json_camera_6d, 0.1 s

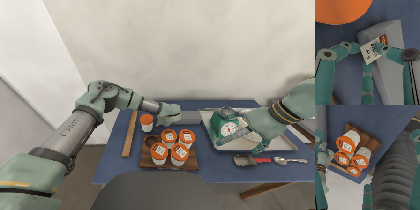R 290 116 397, -22 59 78, -13 77 -62, 142, tips 0 -83 146, 71 41 147, -71 41 146. L 31 101 693, -14 28 95, -20 -95 25, 28, tips 0 23 146, 19 -11 147, -18 -11 147. Base. Head 0 40. Camera 1368, 0 -76 -65
{"right": {"position": [0.290, 0.116, 0.397], "rotation": [0.966, 0.238, 0.095, -0.129, 0.771, -0.624], "gripper": 0.142, "thumb": [0.000, -0.083, 0.146], "index": [0.071, 0.041, 0.147], "middle": [-0.071, 0.041, 0.146]}, "left": {"position": [0.031, 0.101, 0.693], "rotation": [-0.969, 0.160, -0.186, -0.205, -0.946, 0.253], "gripper": 0.028, "thumb": [0.000, 0.023, 0.146], "index": [0.019, -0.011, 0.147], "middle": [-0.018, -0.011, 0.147]}, "base": [0.000, 0.000, 0.000], "head": [0.000, 0.699]}

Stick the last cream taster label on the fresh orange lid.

{"right": {"position": [0.290, 0.116, 0.397], "rotation": [0.967, 0.238, 0.095, -0.128, 0.771, -0.623], "gripper": 0.142, "thumb": [0.000, -0.083, 0.147], "index": [0.070, 0.041, 0.147], "middle": [-0.071, 0.041, 0.146]}, "left": {"position": [0.031, 0.101, 0.693], "rotation": [-0.969, 0.160, -0.186, -0.205, -0.946, 0.253], "gripper": 0.019, "thumb": [0.000, 0.019, 0.146], "index": [0.014, -0.008, 0.147], "middle": [-0.013, -0.008, 0.147]}, "base": [0.000, 0.000, 0.000], "head": [0.001, 0.699]}
